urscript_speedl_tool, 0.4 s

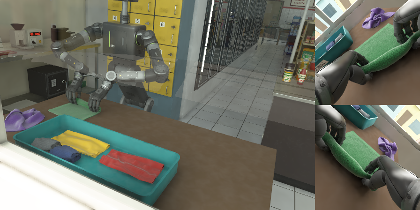R -465 640 1505, 6 100 -7, -33 -5 -94, 15, tips 15 29 124, 22 60 126, 4 60 125, -13 54 122, -28 56 109. L -332 642 1425, -10 100 1, 58 5 81, 16, tips 16 -31 124, 21 -63 126, 4 -60 125, -13 -57 122, -28 -59 109. Base. Camera 1463, 3 38 92, 100 -9 0

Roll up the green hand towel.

speedl(in_tool([0.010, -0.021, -0.006, 0.04, 0.02, 0.00]), a=5) # right
rq_move(224) # right
set_thumb([0.000, 0.000, 0.000]) # right
set_index([0.000, 0.000, 0.000]) # right
set_middle([0.000, 0.000, 0.000]) # right
set_ring([0.000, 0.000, 0.000]) # right
set_little([0.000, -0.004, 0.000]) # right
speedl(in_tool([0.009, 0.024, -0.006, -0.06, -0.02, 0.00]), a=5) # left
rq_move(214) # left
set_thumb([0.000, 0.000, 0.000]) # left
set_index([0.000, 0.000, 0.000]) # left
set_middle([0.000, 0.000, 0.000]) # left
set_ring([0.000, 0.000, 0.000]) # left
set_little([0.002, 0.002, 0.000]) # left
set_base([0.000, 0.000, 0.000])
